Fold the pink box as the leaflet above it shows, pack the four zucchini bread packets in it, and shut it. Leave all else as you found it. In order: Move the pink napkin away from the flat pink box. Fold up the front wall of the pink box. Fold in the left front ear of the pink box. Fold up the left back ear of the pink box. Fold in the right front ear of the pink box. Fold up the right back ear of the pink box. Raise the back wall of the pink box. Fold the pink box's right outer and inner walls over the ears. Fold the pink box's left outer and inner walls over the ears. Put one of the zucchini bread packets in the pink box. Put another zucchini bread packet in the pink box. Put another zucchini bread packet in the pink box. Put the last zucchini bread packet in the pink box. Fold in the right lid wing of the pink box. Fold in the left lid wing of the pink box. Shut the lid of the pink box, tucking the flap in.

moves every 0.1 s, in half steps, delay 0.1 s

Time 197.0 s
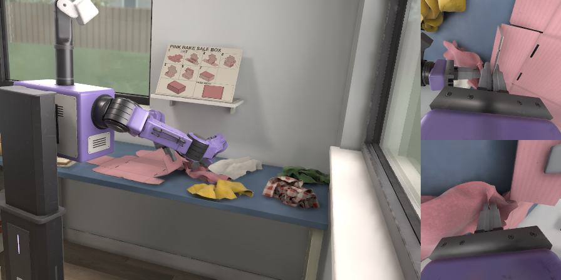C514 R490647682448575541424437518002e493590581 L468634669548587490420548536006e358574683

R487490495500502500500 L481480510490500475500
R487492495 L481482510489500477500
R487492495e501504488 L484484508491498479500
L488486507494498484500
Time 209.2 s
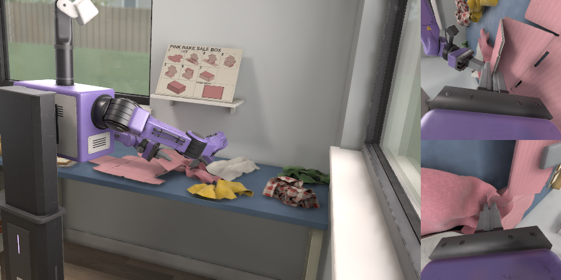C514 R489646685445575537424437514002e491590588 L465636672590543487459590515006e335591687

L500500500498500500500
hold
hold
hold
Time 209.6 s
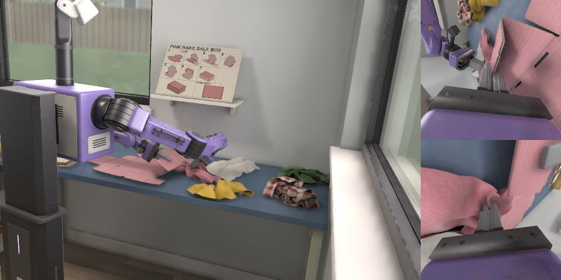C514 R489646685445575537424437514002e491590588 L465636672590542487460590515006e335591687

hold
R500500498
R503502497500502500500
R503504495500506500500
R504506493500508500500
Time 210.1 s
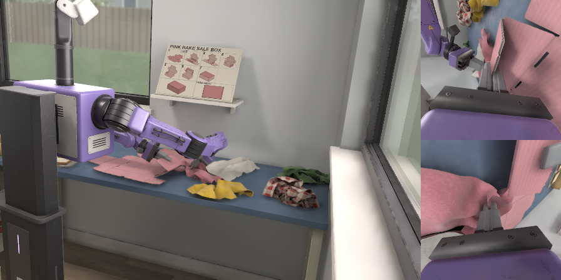C514 R490646685445575537424437514002e491590587 L465636672590542487460590515006e335591687

R504506493500510500500
R506506491500510500500
R508506492500510500500
R506506493500508500500 L498500500
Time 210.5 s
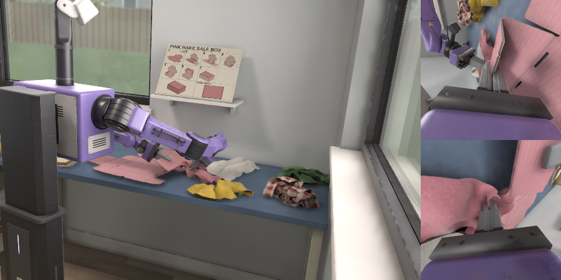C514 R490647684447575540425437518002e492590584 L465636672590542487460590515006e335591687

R507506498 L496498499
R506506499 L494498499
R508504502 L492496500
R508504502 L492496500
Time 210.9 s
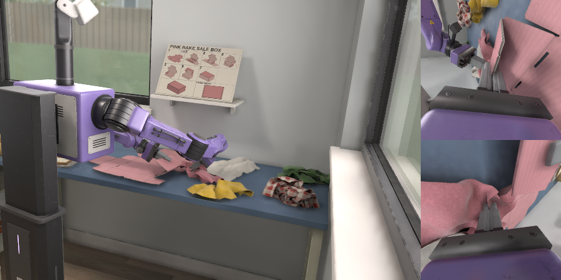C514 R491648684447574541426436520002e492591583 L464636672590542487460590515006e334590687

R510504500 L490496500
R512506501 L490494500
R516508502 L488494499
R518508502 L488492499
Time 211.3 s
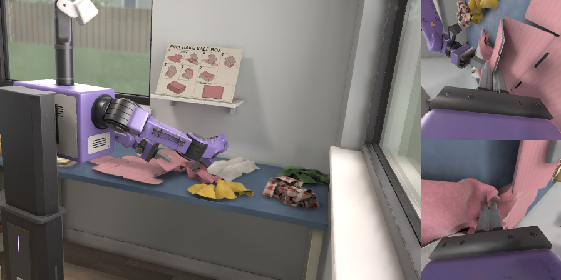C514 R491647684446573541426435519003e491591584 L464636671589543486459590515006e334590687

R518510502 L488492499
R518510500 L486490499
R520510501
hold
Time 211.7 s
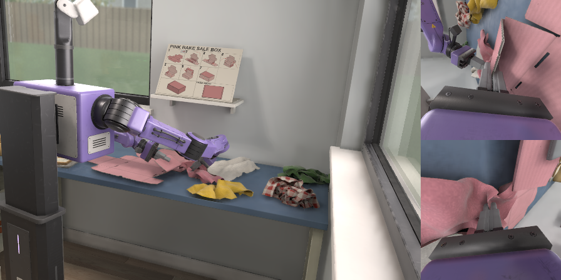C514 R491648684445573541427434519003e491591586 L463636671589543487459590515006e333591687

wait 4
L488490499
R523508499 L486490499
L484490498
R525508500
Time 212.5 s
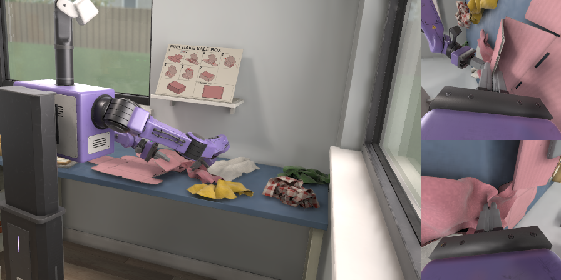C514 R491647685444572541428434519003e491591586 L463636671589543487459590515006e333591687

L482490498
R527510498
R527510498 L482490498
R529510499 L482490498
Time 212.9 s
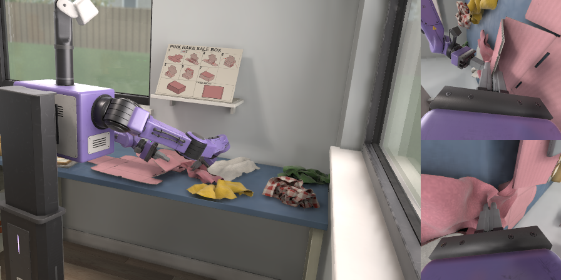C514 R492647685444572540428433518003e491591587 L462636671589543487459590515006e333591687

R529510499 L480488497
R531510499
L480488497
hold
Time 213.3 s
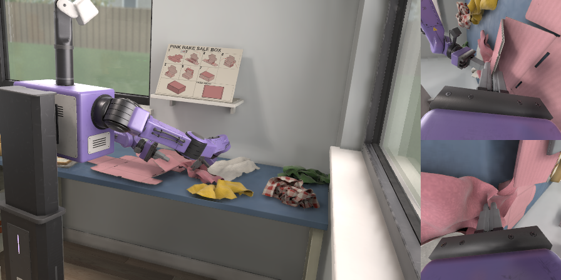C514 R492647685443572540428433518003e490591587 L462636671589543486459590515006e332591687

L480490499
hold
R532512497499506485500
hold
L482490500
hold
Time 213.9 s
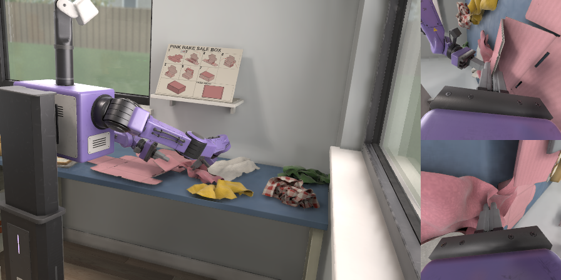C514 R492647685443572540428433518003e490590588 L462636671589543486459590515006e332591687

hold
R524510495e503504486 L484490500
R516506494 L485492501
R506502493 L490494500
R496498493 L492496500500498500500
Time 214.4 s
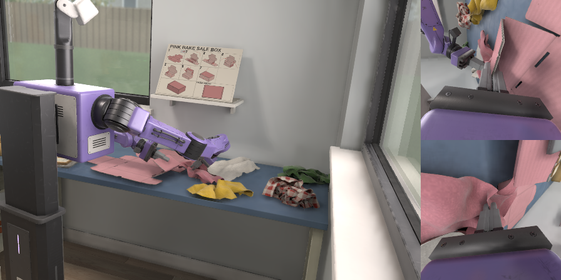C514 R491647685445573540427434519003e491591586 L462636671589543486459590515006e332591687

R487494495 L496498501
R482492498 L501500502503498505500
R483494504501496496500 L509500504505496512500
R487496509500492498500 L517502506509492521500
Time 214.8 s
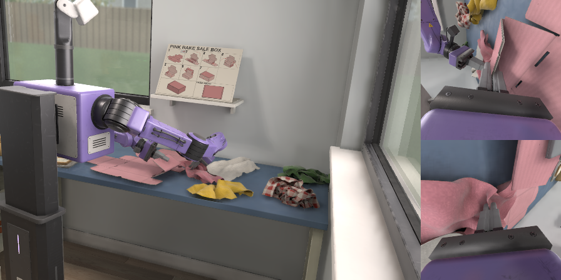C514 R489646684448575541425437520002e492590583 L462636671589545488457589516006e332592687

R494498515500488500500 L523502508514488528500
R502500519500488500500 L525500508517486531500
R504502519500488500500 L523498508519486533500
R504502519500488500500 L523496508519486533500
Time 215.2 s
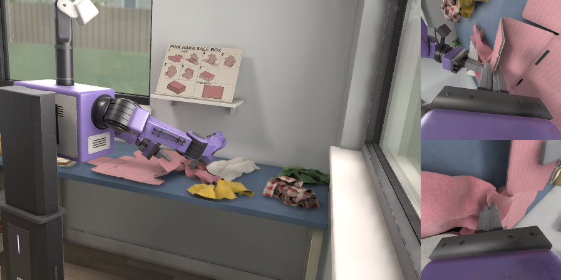C514 R489646686446575538424437516002e491590588 L465636672581558497443580520006e339591686

R502502519500488500500 L521496505519488533500
R502502517500490500500 L521498505516490535500
R501502515 L520500501516492537500
R500502510 L521500499515496539500
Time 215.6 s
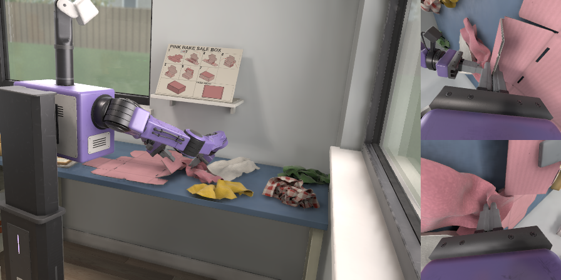C514 R489646689443575535423437511002e488590594 L469636673569572507429566523006e349585685

R498502508500498498500 L520500495515498539500
R497502505 L518500494513500538500
R499502506 L516500494513500538500e575468461
R497502505 L516500494513500540500e573474452
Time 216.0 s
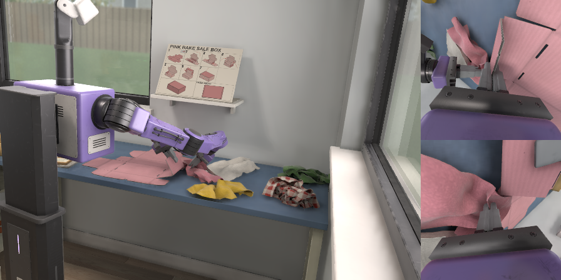C514 R489646690444575535423437511002e487589595 L471636672553584514417549526006e360579680

R497502505 L516498494513500538500
R497502505 L516498494512502536500
L512498495510502527500
L507498498506502518500
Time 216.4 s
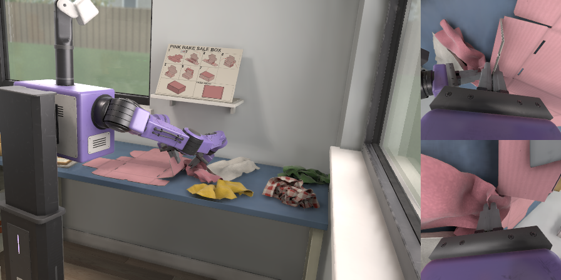C514 R489647691444575535423437511002e487589596 L474636671536591519409530529006e371576672

L502498499504500509500
hold
hold
hold
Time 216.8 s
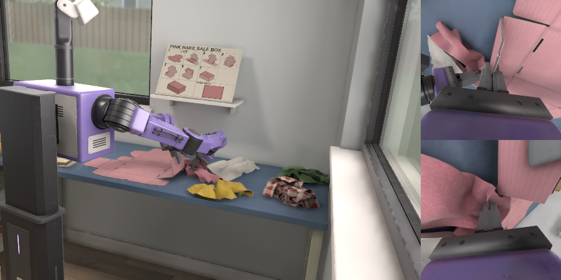C514 R489647691444575535423437511002e487589596 L474636671532592520408526529006e374575670

L500500500
hold
L500500500502500500510
L500500500502500500508
hold
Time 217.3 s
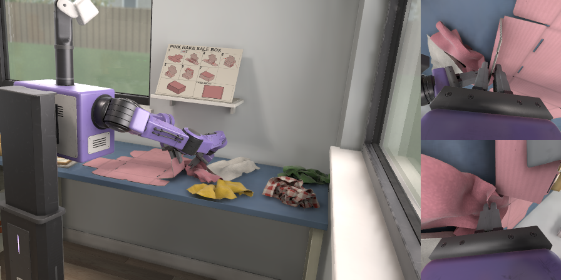C514 R489647691444575535423437511002e487589596 L474636671532592520408526529014e374575670

L500500502500500500500
L498500501500500500526
hold
L498500500
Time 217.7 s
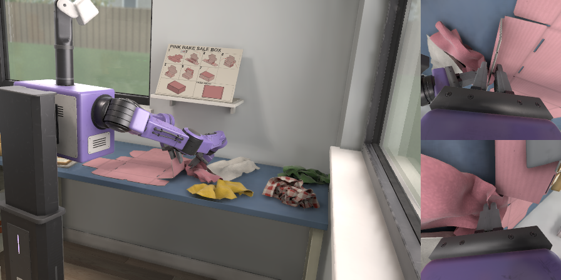C514 R489647691444575535423437511002e487589596 L474636671532592520408526529040e374575670

hold
L500500500500500500524
hold
hold
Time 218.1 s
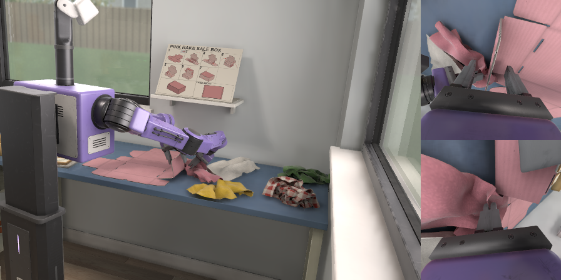C514 R489647691444575535423437511002e487589596 L474636671532592521408525529064e374575670

hold
L500498500500500500506
hold
L499494498
L493478494
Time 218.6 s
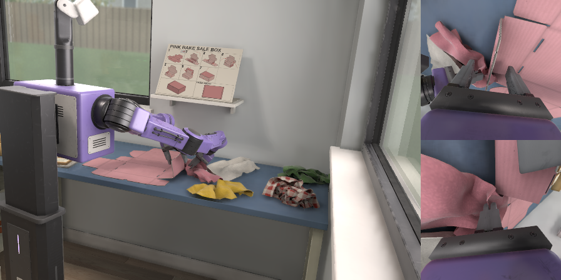C514 R489647691444575535423437511002e487589596 L474636671532592521408525529070e374575670

L483460492
L475442492e476476529
L462436497497500503507
L441448521491502512500
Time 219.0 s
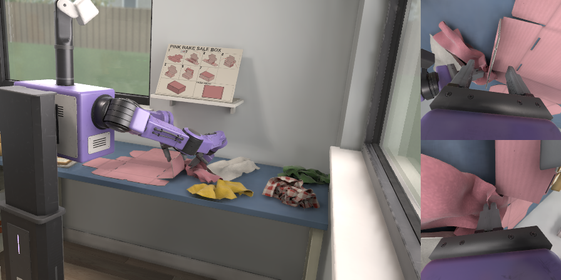C514 R489647691444575535423437511002e487589596 L472631670532592521408526529070e371572673

L419466546486502523507e452480544
L398484572480504532500e448490545
L386494588478504538510e444494542
L380500594476504539500e445498538
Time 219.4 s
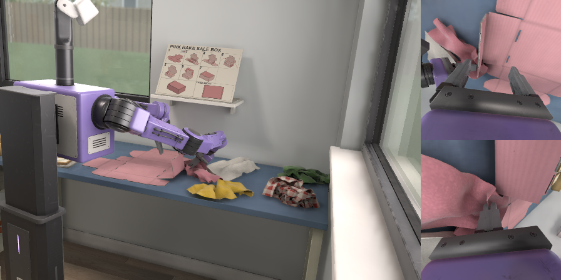C514 R489647691444575535423437511002e487589596 L461625677522596514406518529094e364569680

L380506594476504538500e446500534
L388524582480504532500
L399544568486504523500
L410568550490502516500
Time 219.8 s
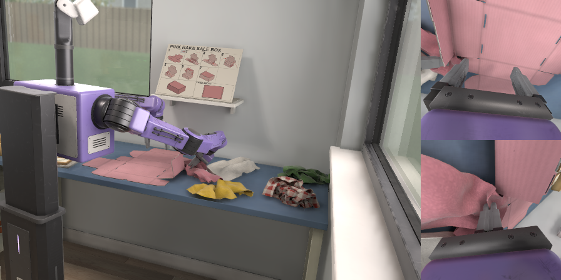C514 R489647691444575535423437511002e487589596 L443626690505600503405504530094e356570685

L420584540e441540521
L426594533e442548517
L431596529500500502500e441552513
L441590523e449546508
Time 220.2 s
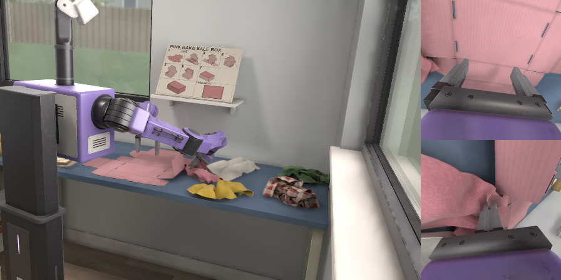C514 R489647691444575535423437511002e487589596 L431638696500600500405500530094e347576688

L453578517e460538505
L470564511e473528500
L484550506e489526495
L493540502e498522493
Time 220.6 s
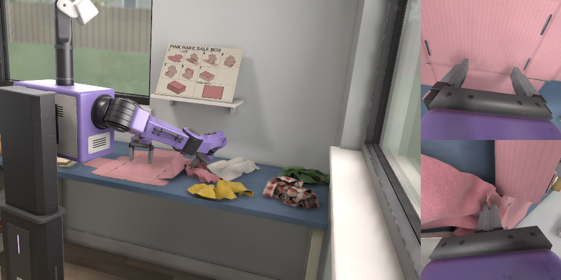C514 R489647691444575535423437511002e487589596 L424650699500600500405500531094e342581689

L498534500e501516494
L500524500
L498524500
hold
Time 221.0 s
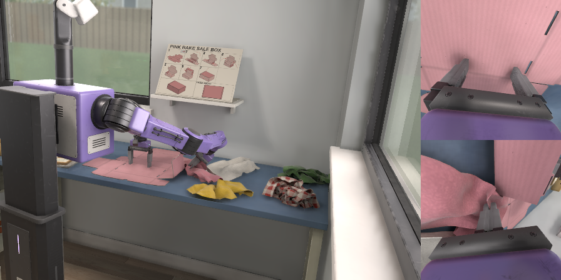C514 R488646691444575535423437510002e487589596 L424653699500600500405500531094e343582688

hold
hold
R497502505499500498500
R492502508495500495500
R485500513492502490500
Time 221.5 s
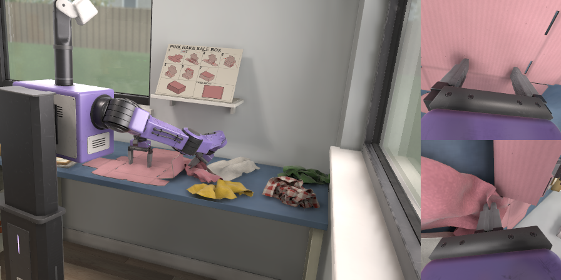C514 R488646691445576534422438511002e487589596 L424653699500600500405500531094e343582688

R480500516489502487500
R477498517485504484500
R473498518485504484500e496492516
R471498516485504484500
